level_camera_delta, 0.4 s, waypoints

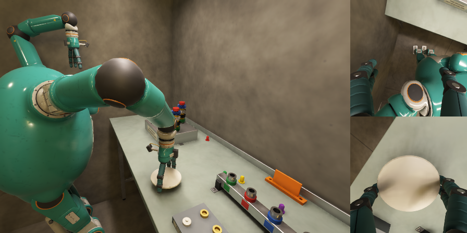R -21 456 566, 1 100 0, 30 0 95, 117, tips 0 -68 146, 12 66 147, -12 66 147. L -563 62 1014, 0 100 0, 67 0 -74, 126, tips 0 75 145, 12 -74 147, -12 -74 147. Base. Camera 489, 1 33 94, 100 -3 0

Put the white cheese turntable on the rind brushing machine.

R495490509500500500484t500528503i500479503m500479503 L500500500 B500500500
